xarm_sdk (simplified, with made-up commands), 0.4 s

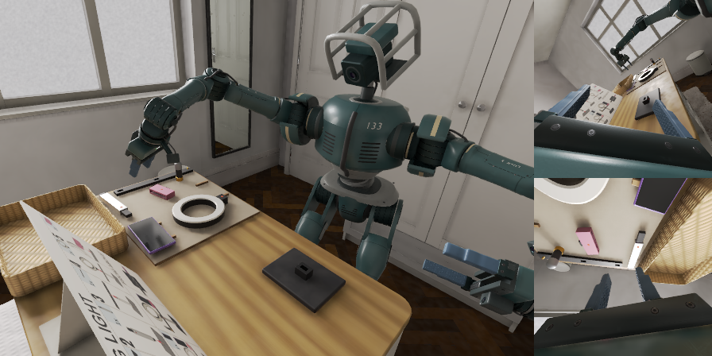R 546 -457 957, 1 -54 -84, 98 19 -11, 44. L 484 299 968, 8 -99 11, -58 -14 -80, 110. Base. Camera 1015 248 1334, -76 -46 -45, -54 84 4
right.set_servo_cartesian([545.7, -457.2, 956.7, -172.3, 32.0, 104.9])
right.set_gripper_position(337)
left.set_servo_cartesian([483.5, 299.4, 967.7, -82.0, -36.0, 179.7])
left.set_gripper_position(850)
base.move(0.0, 0.0, 0.0)

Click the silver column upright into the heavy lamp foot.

right.set_servo_cartesian([587.2, -516.0, 906.2, -179.4, 39.2, 85.3])
left.set_servo_cartesian([482.7, 300.6, 965.2, -78.9, -36.4, 178.9])
base.move(-0.2, -0.1, 0.0)
